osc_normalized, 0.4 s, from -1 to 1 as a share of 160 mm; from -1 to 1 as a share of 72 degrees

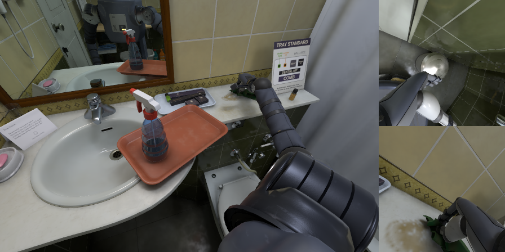R 483 -776 843, 38 -32 -86, 66 -56 50, 1, tips 13 34 124, 21 49 125, 4 50 126, -13 47 122, -28 49 109. L 259 244 483, 69 -70 -20, -22 -46 86, 96, tips 15 12 123, 21 -106 124, 4 -106 125, -13 -107 122, -28 -104 102. Base. Head -44 43. Camera 108 -56 1285, 53 -51 -68, -69 -72 0

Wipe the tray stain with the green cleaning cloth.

[0.139, 0.420, 0.004, 0.000, 0.000, 0.000, 1.00, 0.000, 0.000, 0.000, 0.000, 0.000, 0.000, 0.000, 0.000, 0.000, 0.000, 0.000, 0.000, 0.000, 0.000, 0.000, 0.000, 0.000, 0.000, 0.000, 0.000, 0.000, -1.00, 0.000, 0.000, 0.000, 0.000, 0.000, 0.000, 0.000, 0.000, 0.000, 0.000, 0.000, 0.000, 0.000, 0.000, 0.000, 0.000, 0.000, 0.000, 0.000, 0.000]
